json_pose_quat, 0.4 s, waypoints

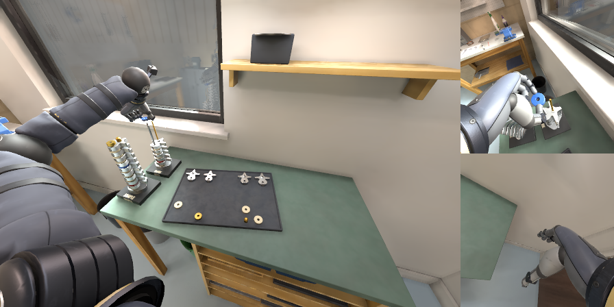R 515 -359 279, 0 0 -100, 100 0 0, 96, tips 15 -12 123, 21 106 124, 4 106 125, -13 107 122, -28 104 102. L 472 664 288, 36 10 -93, 26 -97 0, 15, tips 17 -26 107, 17 -67 108, 6 -44 64, -10 -42 57, -21 -42 52. Base. Head 30 36. Camera 126 44 559, 69 41 -59, 51 -86 0
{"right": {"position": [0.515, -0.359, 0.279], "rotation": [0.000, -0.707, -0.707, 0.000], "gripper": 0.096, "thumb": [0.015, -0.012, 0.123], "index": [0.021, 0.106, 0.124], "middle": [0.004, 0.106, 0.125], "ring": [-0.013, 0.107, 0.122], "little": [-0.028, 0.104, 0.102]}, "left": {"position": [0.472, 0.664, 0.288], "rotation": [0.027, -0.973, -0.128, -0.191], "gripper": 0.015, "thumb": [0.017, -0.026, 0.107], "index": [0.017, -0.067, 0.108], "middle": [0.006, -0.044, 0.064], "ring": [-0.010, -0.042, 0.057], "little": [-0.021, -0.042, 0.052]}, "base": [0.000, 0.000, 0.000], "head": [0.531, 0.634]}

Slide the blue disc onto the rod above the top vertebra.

{"left": {"position": [0.471, 0.663, 0.217], "rotation": [0.046, -0.972, -0.124, -0.192], "gripper": 0.000, "thumb": [0.017, -0.029, 0.105], "index": [0.018, -0.062, 0.106]}, "head": [0.530, 0.633]}
